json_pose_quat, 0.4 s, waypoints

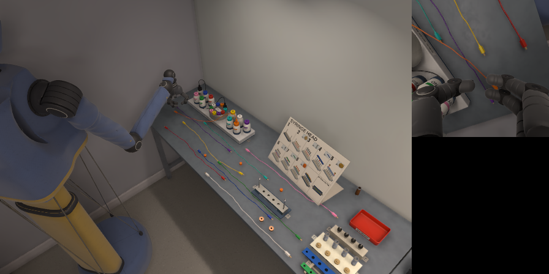R 812 -425 130, 7 -7 -99, -30 95 -9, 19, tips 0 -22 158, 15 20 160, -15 20 160. Base. Camera -709 -1126 1402, 67 24 -70, 23 -97 -10
{"arm": {"position": [0.812, -0.425, 0.130], "rotation": [0.030, -0.152, 0.987, -0.042], "gripper": 0.019, "thumb": [0.000, -0.022, 0.158], "index": [0.015, 0.020, 0.160], "middle": [-0.015, 0.020, 0.160]}, "base": [0.000, 0.000, 0.000]}

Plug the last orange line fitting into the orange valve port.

{"arm": {"position": [0.854, -0.377, 0.088], "rotation": [0.006, -0.424, 0.906, -0.011]}}
